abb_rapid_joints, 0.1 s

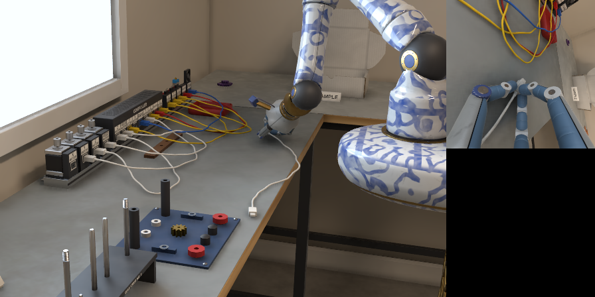R joints 41 51 29 140 39 -74 45, 447 -224 25, 49 -66 -57, -52 -75 41, 8, tips 0 -15 145, 5 2 141, -11 10 145. Torso joints 583. Base. Camera 110 1491 527, 25 -92 -31, -96 -27 2
MoveAbsJ [41.1,50.7,28.6,140.2,39.4,-73.5,44.9], vmax, fine, tool0;
g_MoveTo 7.6;
Set_thumb [0.0,-15.3,145.3];
Set_index [4.7,2.4,141.3];
Set_middle [-11.1,9.8,144.9];
Set_torso [583.2];
Set_base [0.0,0.0,0.0];

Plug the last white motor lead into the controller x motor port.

MoveAbsJ [42.0,46.1,30.2,141.5,41.9,-71.0,43.4], vmax, fine, tool0;
g_MoveTo 8.0;
Set_thumb [0.0,-14.3,145.3];
Set_index [10.7,6.4,144.3];
Set_middle [-12.1,4.8,144.9];
